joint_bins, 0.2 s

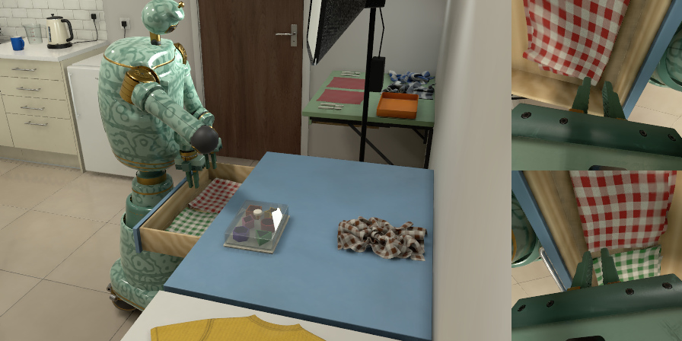R joints 74 30 -126 137 64 -95 73, 214 -128 755, 7 1 -100, 97 -22 6, 15. L joints 20 19 -67 126 67 -139 23, 252 45 758, 11 -3 -99, -97 22 -11, 20. Torso joints 301. Base. Camera 650 -1843 1638, -10 90 -43, 99 10 -2

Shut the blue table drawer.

134 156 133 136 124 166 89 24 137 134 143 139 168 116 138 61 128 128 128 128
